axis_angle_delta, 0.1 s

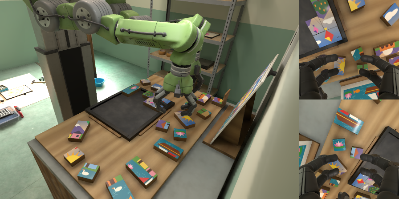R 660 -58 951, -1 0 -100, -87 -49 1, 48, tips 18 -32 130, 18 32 130, -18 32 130, -18 -32 131. L 628 85 951, 1 0 -100, 37 93 0, 48, tips 18 32 131, 18 -32 130, -18 -32 130, -18 32 130. Base. Camera 883 -511 1323, -49 68 -55, 79 61 5

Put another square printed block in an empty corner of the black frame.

right position: 1.7 -0.7 0.1; rotation: 0.00 -0.15 0.99 3.2; thumb: 0.0 0.1 0.0; index: 0.0 0.0 0.0; middle: 0.0 0.0 0.0; ring: 0.0 0.0 0.0
left position: -0.5 -1.0 -0.1; rotation: 0.02 0.06 -1.00 5.4; thumb: 0.0 -0.1 0.0; index: 0.0 0.0 0.0; middle: 0.0 0.0 0.0; ring: 0.0 0.0 0.0
